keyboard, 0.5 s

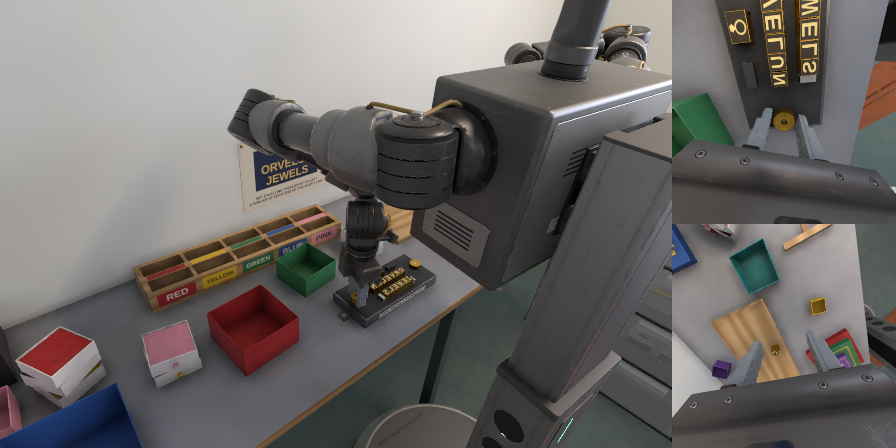R 505 511 1159, 0 100 0, 50 0 -86, 60. L 77 656 696, 0 100 0, 37 0 -93, 33. Base. Camera 703, 2 55 83, 100 -4 0

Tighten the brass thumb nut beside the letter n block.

L> a1 q26 x13
